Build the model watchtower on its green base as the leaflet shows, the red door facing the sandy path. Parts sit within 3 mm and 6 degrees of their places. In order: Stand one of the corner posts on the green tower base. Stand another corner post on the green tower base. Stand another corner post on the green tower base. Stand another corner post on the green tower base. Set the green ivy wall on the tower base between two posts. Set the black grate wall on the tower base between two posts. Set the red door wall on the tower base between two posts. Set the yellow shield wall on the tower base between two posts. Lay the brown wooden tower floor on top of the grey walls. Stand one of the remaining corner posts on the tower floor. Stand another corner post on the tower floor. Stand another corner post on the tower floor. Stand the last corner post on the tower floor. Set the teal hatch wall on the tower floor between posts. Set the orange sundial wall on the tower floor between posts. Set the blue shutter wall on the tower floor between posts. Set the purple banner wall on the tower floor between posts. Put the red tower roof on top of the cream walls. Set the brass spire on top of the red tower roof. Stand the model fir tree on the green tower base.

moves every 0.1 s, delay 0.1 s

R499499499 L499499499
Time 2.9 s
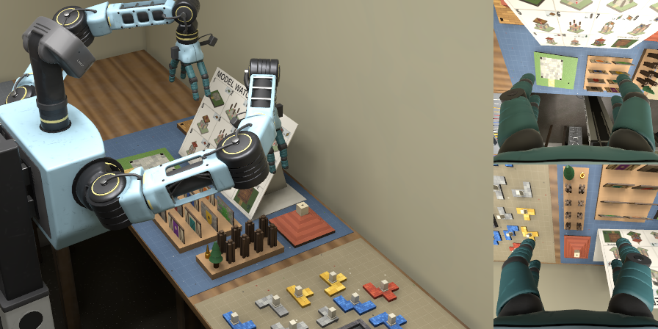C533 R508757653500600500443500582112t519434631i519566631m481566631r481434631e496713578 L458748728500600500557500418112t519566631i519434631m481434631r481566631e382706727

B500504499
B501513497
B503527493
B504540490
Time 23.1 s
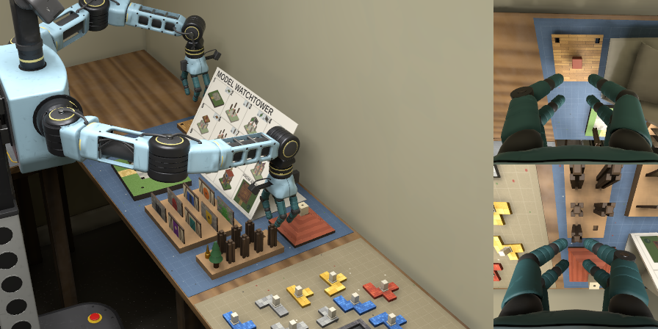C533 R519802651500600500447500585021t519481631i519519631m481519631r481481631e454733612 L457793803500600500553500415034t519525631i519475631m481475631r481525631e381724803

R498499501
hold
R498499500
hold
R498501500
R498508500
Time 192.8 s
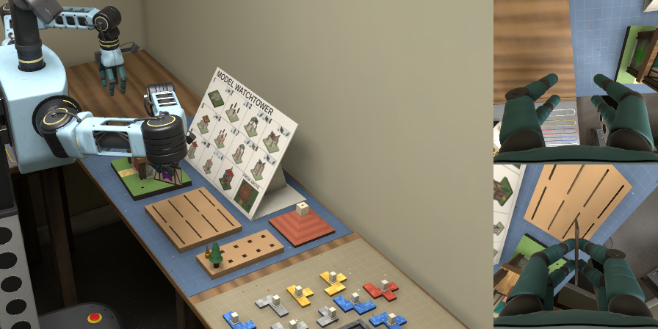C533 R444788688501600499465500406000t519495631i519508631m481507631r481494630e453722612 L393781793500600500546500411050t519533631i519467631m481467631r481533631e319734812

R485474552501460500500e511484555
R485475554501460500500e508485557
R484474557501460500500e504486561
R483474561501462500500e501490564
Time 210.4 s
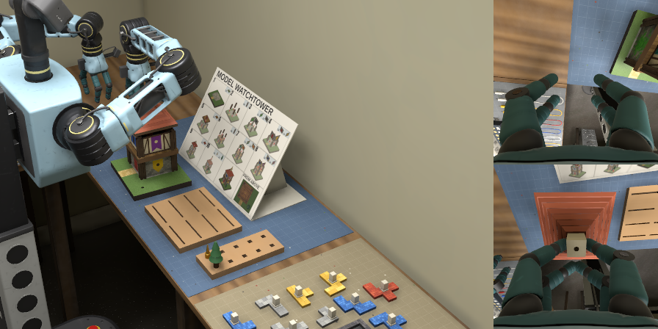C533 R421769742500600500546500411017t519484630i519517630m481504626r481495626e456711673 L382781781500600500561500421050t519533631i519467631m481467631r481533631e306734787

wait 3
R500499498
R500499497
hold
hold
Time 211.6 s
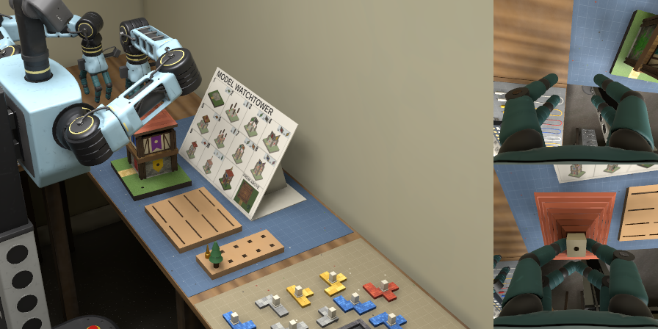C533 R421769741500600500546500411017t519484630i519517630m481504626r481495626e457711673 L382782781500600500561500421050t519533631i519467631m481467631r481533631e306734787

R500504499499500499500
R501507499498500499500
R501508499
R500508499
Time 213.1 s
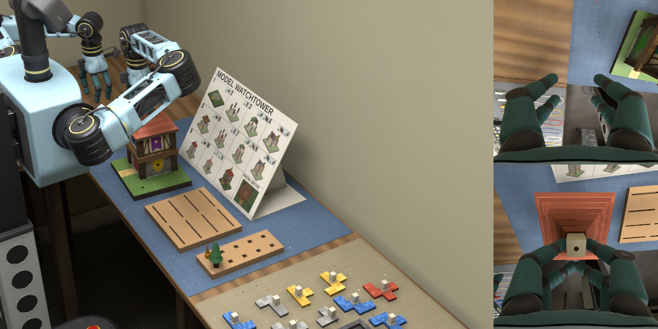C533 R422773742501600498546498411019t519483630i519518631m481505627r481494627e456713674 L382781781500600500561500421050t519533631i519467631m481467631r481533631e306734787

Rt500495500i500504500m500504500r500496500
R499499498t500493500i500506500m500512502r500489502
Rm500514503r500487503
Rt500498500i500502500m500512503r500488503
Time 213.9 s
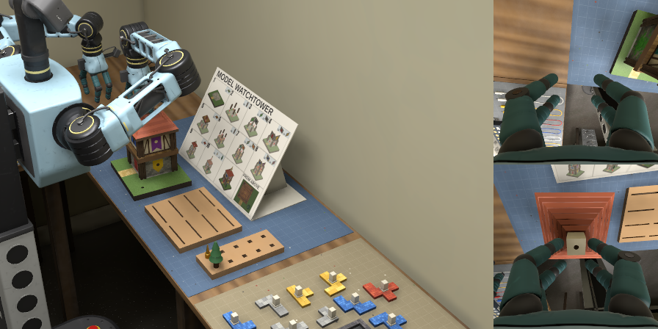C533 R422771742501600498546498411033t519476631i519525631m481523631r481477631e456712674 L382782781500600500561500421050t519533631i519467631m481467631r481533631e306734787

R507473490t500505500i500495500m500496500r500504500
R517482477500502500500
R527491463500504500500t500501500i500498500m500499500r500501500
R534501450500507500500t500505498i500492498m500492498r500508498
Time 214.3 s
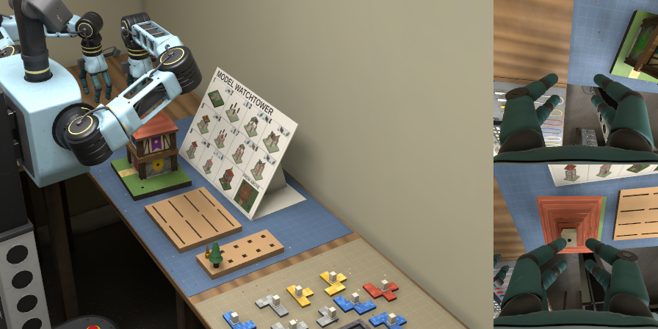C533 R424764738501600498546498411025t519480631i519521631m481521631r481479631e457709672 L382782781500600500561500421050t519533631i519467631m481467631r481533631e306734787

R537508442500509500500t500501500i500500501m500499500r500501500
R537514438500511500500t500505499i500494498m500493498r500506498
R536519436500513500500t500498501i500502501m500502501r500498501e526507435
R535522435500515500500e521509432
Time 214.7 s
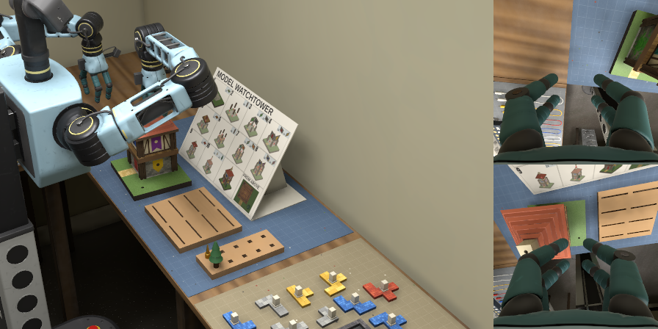C533 R436766722501600499537499407018t519483630i519517630m481516630r481483630e467710656 L382781781500600500561500421050t519533631i519467631m481467631r481533631e306734787

R533524435500516500500e516511431
R532526434499516500500e511515430
R530527434499517501500e506519429
R528528434499517501500e500520428
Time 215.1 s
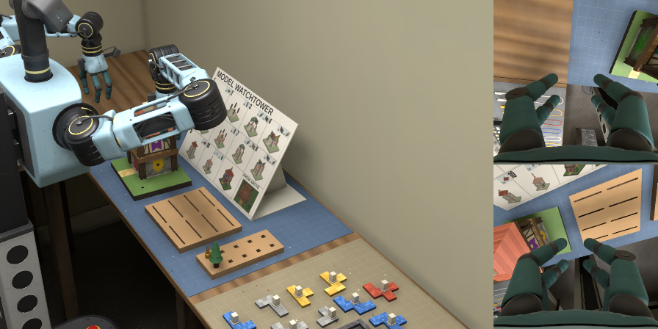C533 R447773704501600500522500402023t519480631i519519631m481519631r481481631e473713635 L382781781500600500561500421050t519533631i519467631m481467631r481533631e306734786

R527528433500517500500
R525529433500517500500
R524530433500517500500
R523531433499517500500
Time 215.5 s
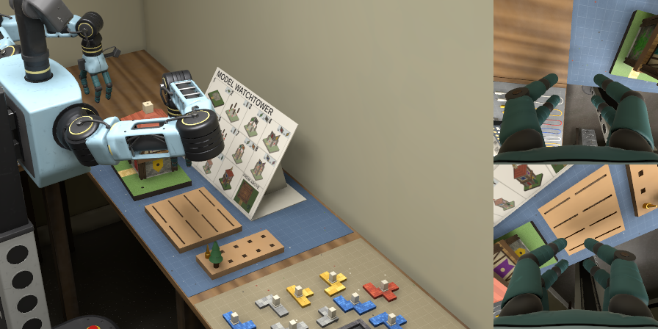C533 R456782684500600501504501400023t519480631i519520631m481519631r481481631e473719612 L382781781500600500561500421050t519533631i519467631m481467631r481533631e306734787

R522531433499516500500
R520532433499515500500
R518533432499514500500
R516534432499512500500
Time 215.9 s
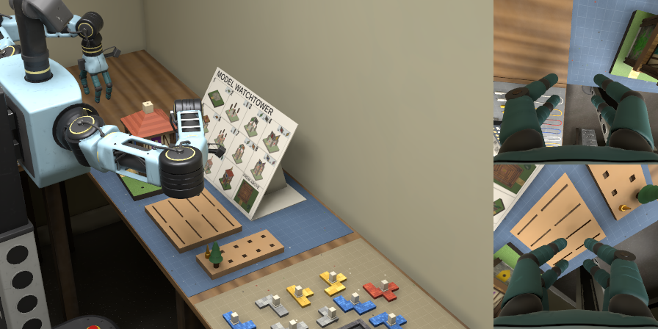C533 R463791665500600501488501401023t519480631i519520631m481519631r481481631e464729590 L382781781500600500561500421050t519533631i519467631m481467631r481533631e306734787

R514535433499510499500
R511534438499507499500
R508532446e450518470
R505528461
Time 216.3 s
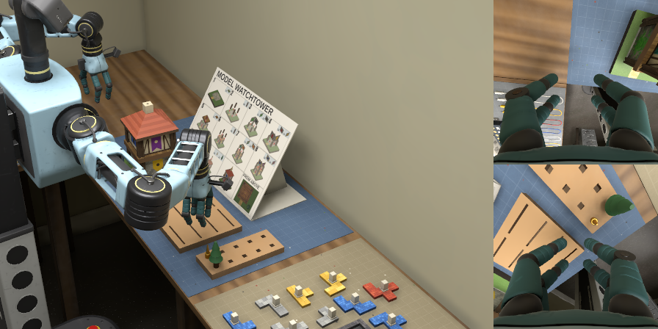C533 R468802645500600501478501403023t519480631i519520631m481519631r481481631e447737574 L382781781500600500561500421050t519533631i519467631m481467631r481533631e306734787

R503523475
R501516487
R500510493
hold
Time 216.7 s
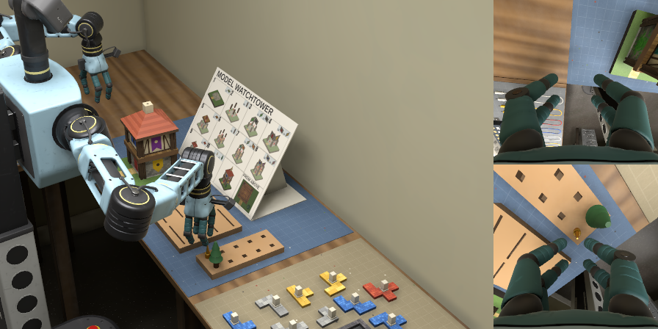C533 R469808638500600500477500403023t519480631i519520631m481519631r481481631e438740569 L382781781500600500561500421050t519533631i519467631m481467631r481533631e306734787

hold
hold
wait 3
R499500501
hold
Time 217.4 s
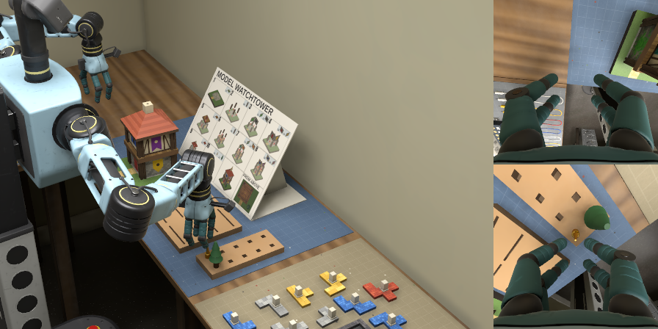C533 R469809637500600500477500403023t519480631i519520631m481519631r481481631e438740569 L382781781500600500561500421050t519533631i519467631m481467631r481533631e306734787

hold
hold
hold
R499506500
R498513500
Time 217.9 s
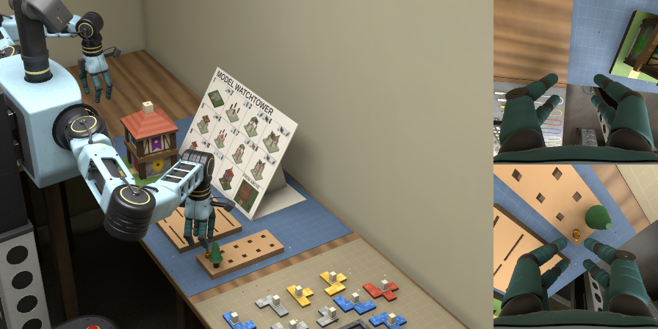C533 R469809637500600500477500403023t519480631i519520631m481519631r481481631e438740569 L382781781500600500561500421050t519533631i519467631m481467631r481533631e306734787

R498520500
R499523499
R499523499
R499521499t500505500i500495500m500495500r500505500
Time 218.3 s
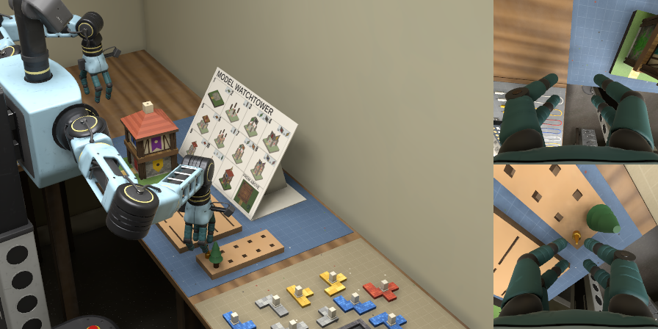C533 R469814638500600500477500403023t519480631i519520631m481519631r481481631e440739570 L382781781500600500561500421050t519533631i519467631m481467631r481533631e306734787

R498516499
R499510500t500505500i500495500m500495500r500505500
Rt500505500i500495500m500495500r500505500
Rt500505500i500495500m500495500r500505500
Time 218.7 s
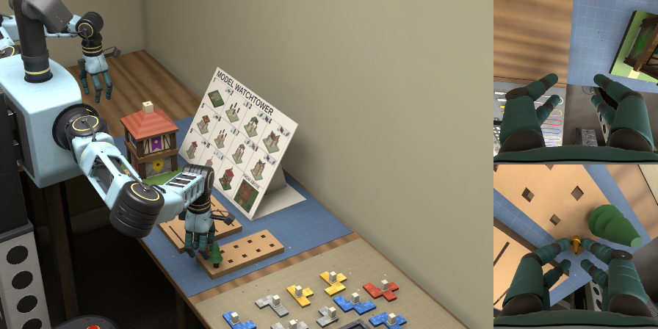C533 R469820637500600500477500403014t519485631i519515631m481515631r481485631e442739571 L382781781500600500561500421050t519533631i519467631m481467631r481533631e306734787

Rt499500500i500499500m500495500r500505500
Ri500500499m500495500r500505500
Rm500495500r500505500
Rm500495500r500505500
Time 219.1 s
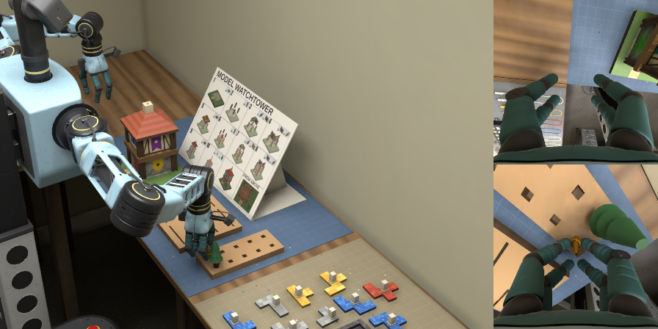C533 R469820638501600500477500403013t518486632i519515632m481509631r481490631e442739571 L382781781500600500561500421050t519533631i519467631m481467631r481533631e306734787

Rt500504498i500494498m500496498r500503498
Rt500508497i500488496m500492495r500508495
R499498499t500511496i500483494m500487493r500513493
R499491499
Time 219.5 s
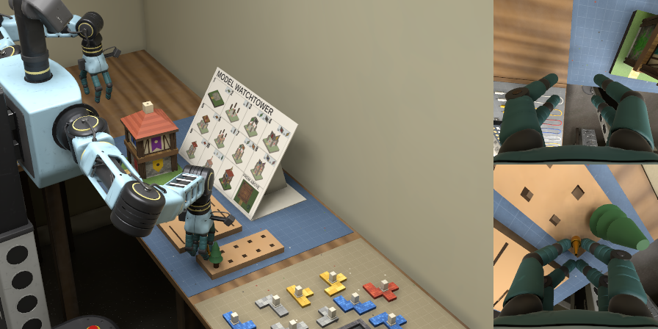C533 R469820638500600500477500403011t518487631i519514631m481506631r481493630e442739571 L382781781500600500561500421050t519533631i519467631m481467631r481533631e306734787

R498483501
R495475511
R490470522
R484466537500501500500
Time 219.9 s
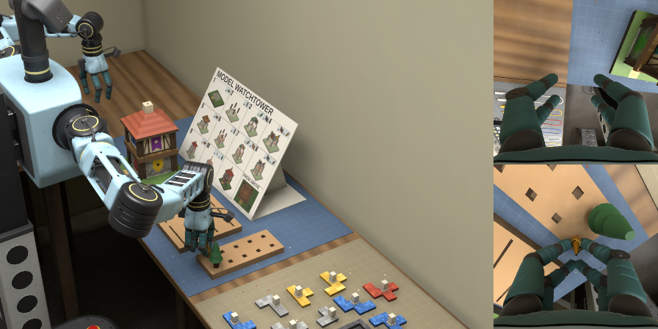C533 R469817638501600500477500403010t518488631i519513631m481506630r481494630e441739570 L382781781500600500561500421050t519533631i519467631m481467631r481533631e306734787

R480463547
R476462555
R474463558500501501500
R473463560
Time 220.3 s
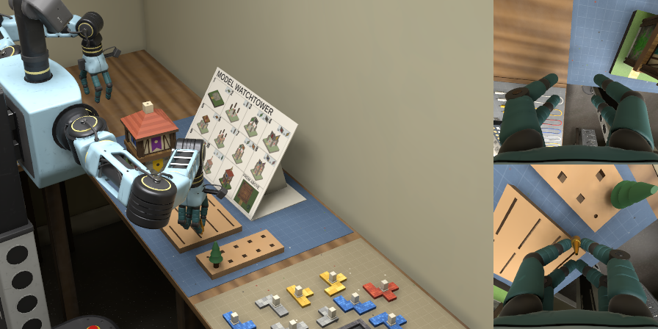C533 R463806651501600500476500403009t518488631i519513631m481506630r481494630e451736577 L382781781500600500561500421050t519533631i519467631m481467631r481533631e306734787

R473464560
R473465561501501500500
R473465562501502500500e538472570
R472466562e530470574
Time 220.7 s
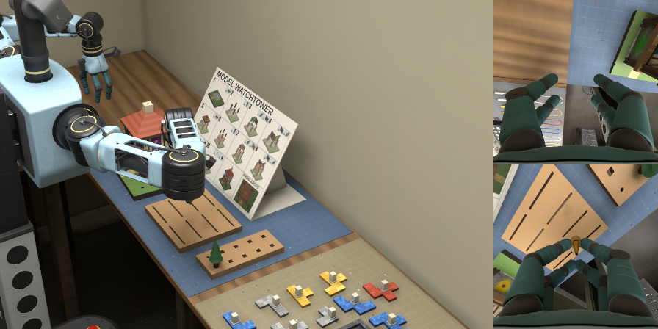C533 R456795669501600499475500403009t518488631i519513631m481506630r481494630e466730594 L382781781500600500561500421050t519533631i519467631m481467631r481533631e306734787

R472466563
R472467563501502501500
R472467563
R472467563501502501500
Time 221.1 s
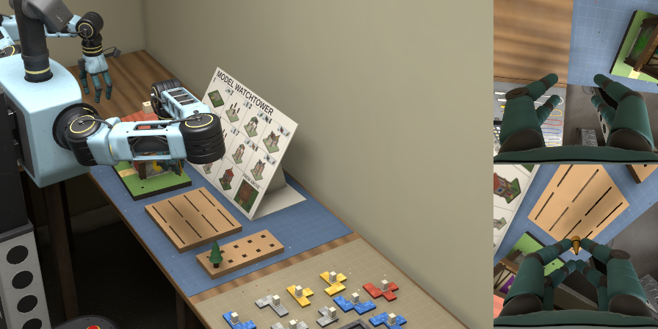C533 R447785687501600499473500404009t518488631i519513631m481506630r481494630e474721617 L382781781500600500561500421050t519533631i519467631m481467631r481533631e306734787

R472467563
R472468563501502500500e488479570
R472469564
R472470564
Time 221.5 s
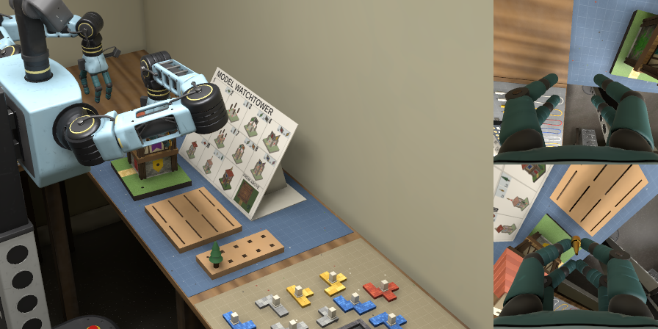C533 R439775706501600499472499404009t518488631i519513631m481506630r481494630e474715639 L382781781500600500561500421050t519533631i519467631m481467631r481533631e306734787

R472470564501501500500
R472471564
R472473564
R474477559
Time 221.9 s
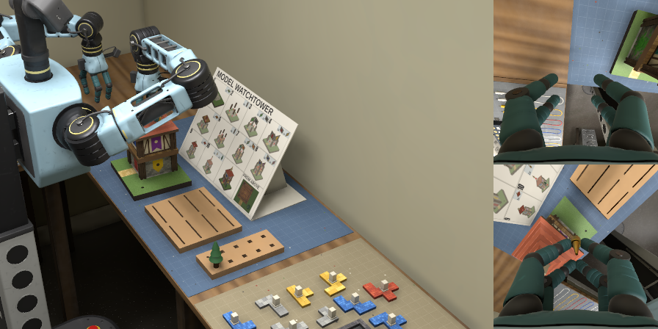C533 R430766726501600499470499405009t518488631i519513631m481506630r481494630e466710659 L382781781500600500561500421050t519533631i519467631m481467631r481533631e306734787

R478482551
R484491537
R490499524
R495503513
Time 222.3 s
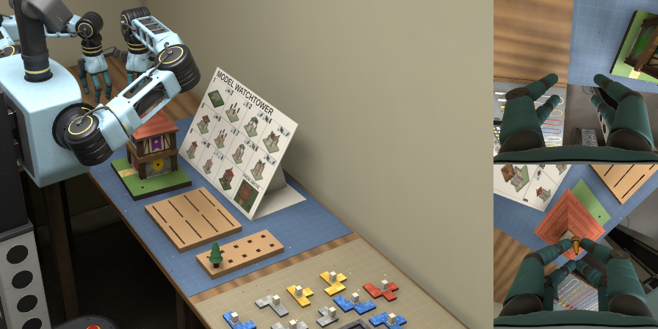C533 R423761742501600499470499405009t518488631i519513631m481506630r481494630e455709673 L382782781500600500561500421050t519533631i519467631m481467631r481533631e306734787

R498504506t500508497i500484493
hold
R500501500501501500500
hold
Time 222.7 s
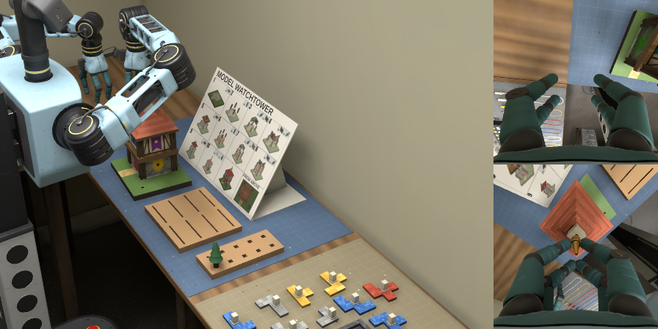C533 R422762746501600499470500405010t518488631i519513631m481506630r481494630e453709676 L382781781500600500561500421050t519533631i519467631m481467631r481533631e306734787

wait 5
R500499498
hold
hold
R499502497499499501500
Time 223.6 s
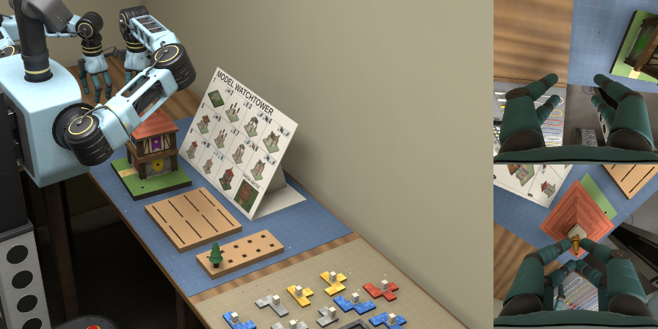C533 R422762746501600500469500405010t518488631i519513631m481506630r481494630e453710676 L382781781500600500561500421050t519533631i519467631m481467631r481533631e306734787

R498505497
R498508497
R498508497499500501500
R499506498
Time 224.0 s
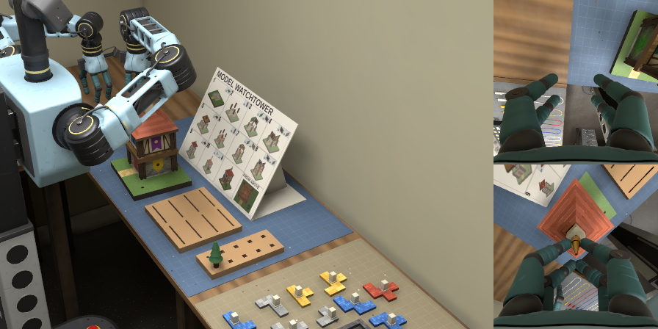C533 R421763745500600499470499405010t518488631i519513631m481506630r481494630e453710676 L382781781500600500561500421050t519533631i519467631m481467631r481533631e306734787

hold
hold
hold
R500500498
hold
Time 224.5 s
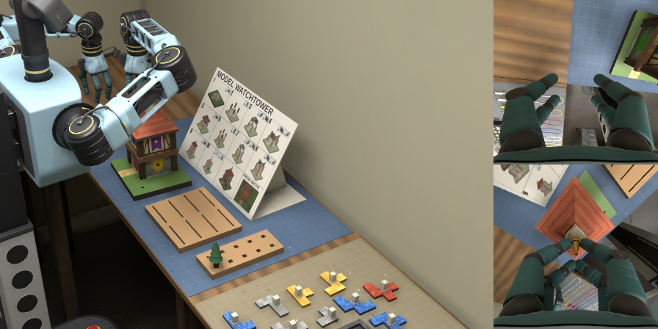C533 R421765745499600498470498405009t518488631i519513631m481506630r481494630e454711676 L382781781500600500561500421050t519533631i519467631m481467631r481533631e306734787

R500500498
R500504498
R500507498t500506498i500488495m500491496r500509496
Rt500502500i500496499m500497499r500503499
Rt500499500i500501500m500501500r500499500
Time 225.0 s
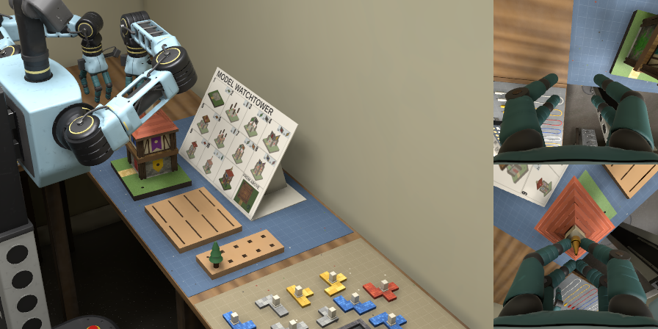C533 R421766745499600498470498405010t518487631i519513631m481506630r481494630e454711676 L382781781500600500561500421050t519533631i519467631m481467631r481533631e306734787

Rt500497500i500503500m500503500r500497500
Rt500495500i500505500m500505500r500495500
Rt500493499i500507499m500510500r500490500
Rt500497500i500503500m500510501
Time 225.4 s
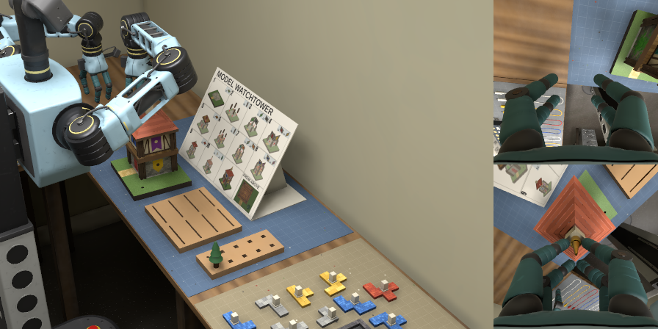C533 R421767745499600498470498405018t518483631i519517631m481510630r481490630e454712676 L382781781500600500561500421050t519533631i519467631m481467631r481533631e306734787

Rr500493501
Rm500504500
hold
hold
R499487499t500497500i500503500m500504500r500496500
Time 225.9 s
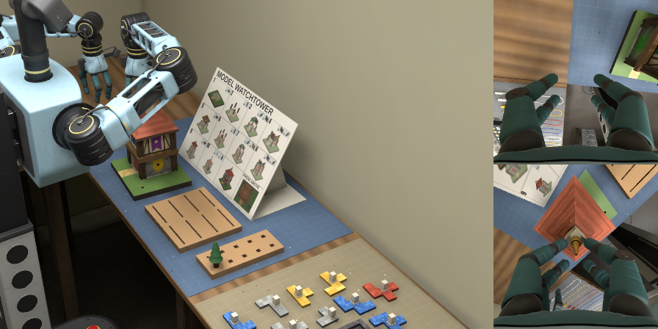C533 R421767745499600498470498405022t518481631i519519631m481518631r481482631e454712676 L382781781500600500561500421050t519533631i519467631m481467631r481533631e306734787

R499475499
R500466498
R501466494m500501500
R507472484
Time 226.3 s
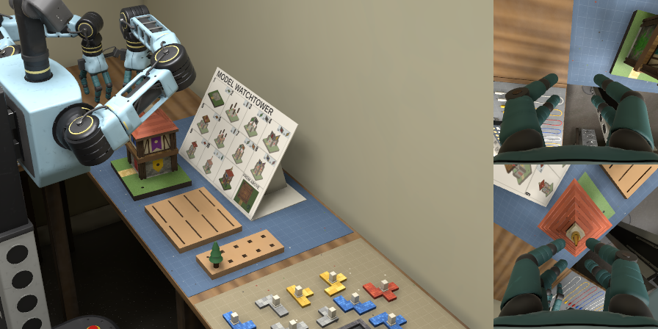C533 R421760745499600498470498405028t518478631i519522631m481522631r481478631e453710676 L382782781500600500561500421050t519533631i519467631m481467631r481533631e306734787

R514481471501500501500
R522491455501501502500
R527500442501502503500
R531507435501502504500
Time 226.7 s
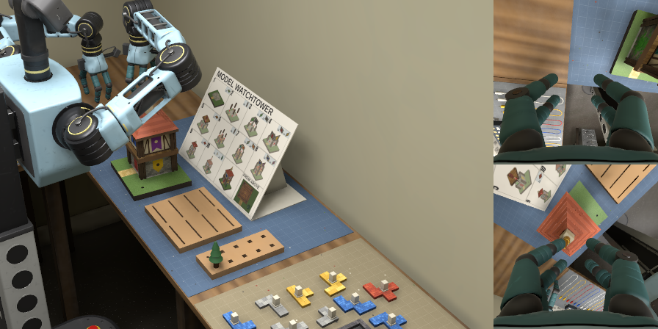C533 R426754737498600500469499405028t518478631i519522631m481522631r481478631e457707670 L382782781500600500561500421050t519533631i519467631m481467631r481533631e306734787

R532512431501502505500e536511430
R533515431502503506500e531515425
R532518431502503507500e525518421
R532520431502504508500
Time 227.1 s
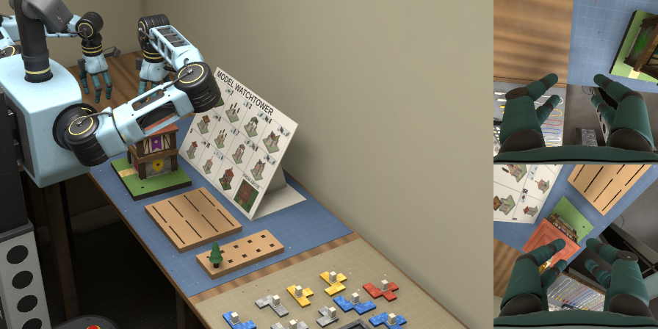C533 R436757718493600502467500406028t518478631i519522631m481522631r481478631e469709650 L382782781500600500561500421050t519533631i519467631m481467631r481533631e306734787

R532521431502504508500
R532522431502504508500
R532522431503504508500
R532523432503504508500
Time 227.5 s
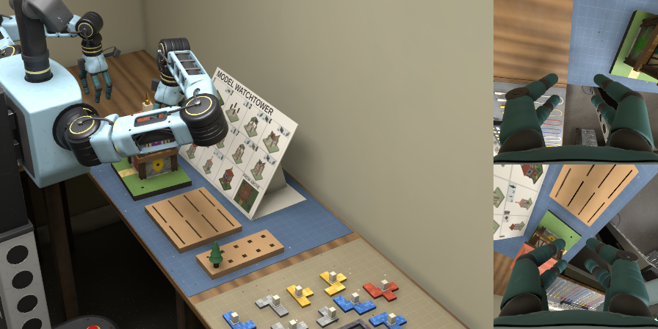C533 R446764698485599506463500407028t518478631i519522631m481522631r481478631e474717624 L382781781500600500561500421050t519533631i519467631m481467631r481533631e306734786

R532524432503504508500
R532525433503504508500
R532526433503504508500
R531526433503504508500
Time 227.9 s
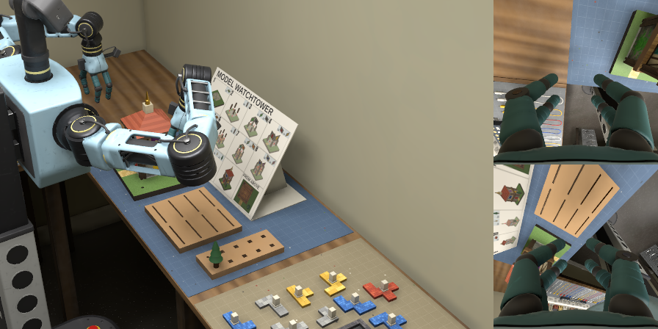C533 R456771678477597511459500409028t518478631i519522631m481522631r481478631e469726599 L382781781500600500561500421050t519533631i519467631m481467631r481533631e306734787

R531527433503503508500
R531528434503503507500
R531529434503503507500
R531530434503503506500
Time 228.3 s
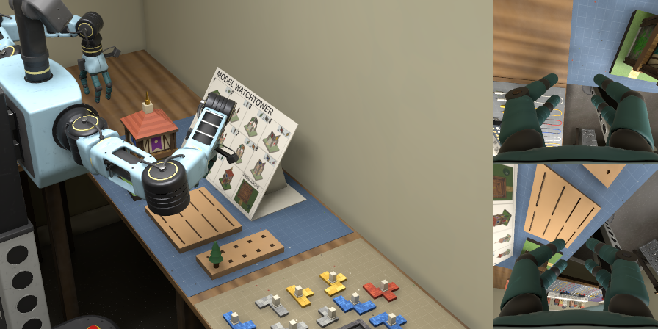C533 R466778659469594515456500410028t518478631i519522631m481522631r481478631e456732581 L382781781500600500561500421050t519533631i519467631m481467631r481533631e306734787

R530531435503503505500
R530533435502503504500
R529535437501503504500e479505487 Le501499500
R526536442
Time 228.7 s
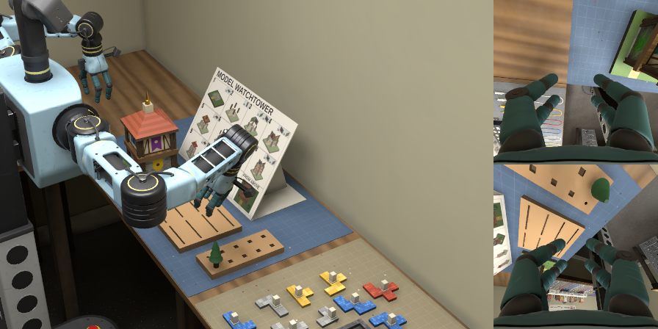C533 R476788640464591520453501412028t518478631i519522631m481522631r481478631e446734573 L382781781500600500561500421050t519533631i519467631m481467631r481533631e306734787

R523536451500501501500
R516533464
R510528477
R504520487
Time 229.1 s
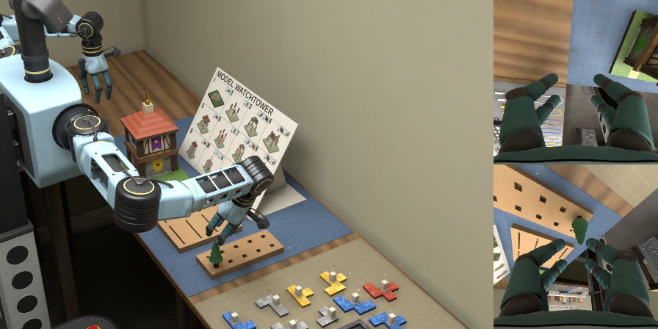C533 R483798626462590521452501412028t518478631i519522631m481522631r481478631e442735571 L382781781500600500561500421050t519533631i519467631m481467631r481533631e306734787

R501512494
hold
hold
hold
